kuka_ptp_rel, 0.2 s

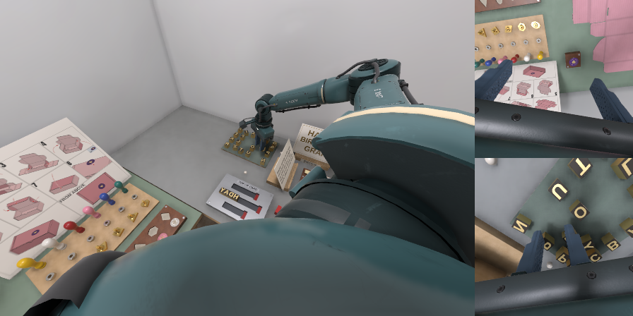R joints 88 73 -118 87 -89 61 -60, 418 -476 76, 0 0 -100, 96 -27 0, 30. L joints -28 123 35 93 119 -91 21, 433 392 400, 0 0 -100, 0 100 0, 110. Torso joints 468. Base. Head -41 49. Camera 88 -51 593, 49 -43 -76, -66 -75 0

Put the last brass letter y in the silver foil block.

R: PTP_REL {A1 -2.62, A2 -2.93, A3 1.93, A4 -11.87, A5 5.95, A6 0.49, A7 -19.14}
